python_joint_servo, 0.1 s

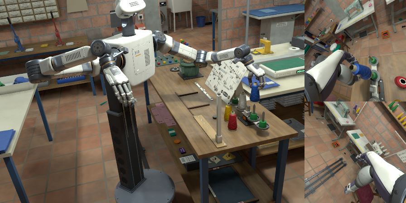R joints 65 110 -38 135 -91 79 -132, 359 -420 476, 0 -1 -100, 96 -29 0, 96, tips 15 -12 123, 21 106 124, 4 106 125, -13 107 122, -28 104 102. L joints 44 44 -26 84 50 -73 5, 659 356 264, 1 -1 -100, -98 18 -1, 32, tips 15 -22 125, 24 -70 125, 7 -69 125, -10 -42 56, -22 -42 51. Torso joints 829. Base. Camera 1143 -1187 976, -57 69 -44, 80 59 -10
right.servo_j([1.142, 1.916, -0.670, 2.348, -1.595, 1.374, -2.305])
right.gripper.move(0.096)
right.move_thumb(0.015, -0.012, 0.123)
right.move_index(0.021, 0.106, 0.124)
right.move_middle(0.004, 0.106, 0.125)
right.move_ring(-0.013, 0.107, 0.122)
right.move_little(-0.028, 0.104, 0.102)
left.servo_j([0.768, 0.759, -0.456, 1.458, 0.878, -1.270, 0.081])
left.gripper.move(0.032)
left.move_thumb(0.015, -0.022, 0.125)
left.move_index(0.024, -0.070, 0.125)
left.move_middle(0.007, -0.069, 0.125)
left.move_ring(-0.010, -0.042, 0.056)
left.move_little(-0.022, -0.042, 0.051)
torso.move(0.829)
base.move(0.000, 0.000, 0.000)

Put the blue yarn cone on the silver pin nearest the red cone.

right.servo_j([1.142, 1.917, -0.671, 2.348, -1.595, 1.374, -2.305])
left.servo_j([0.757, 0.754, -0.459, 1.456, 0.871, -1.257, 0.082])
left.gripper.move(0.017)
left.move_thumb(0.018, -0.050, 0.116)
left.move_index(0.022, -0.055, 0.121)
left.move_middle(0.006, -0.054, 0.120)
left.move_ring(-0.011, -0.042, 0.057)
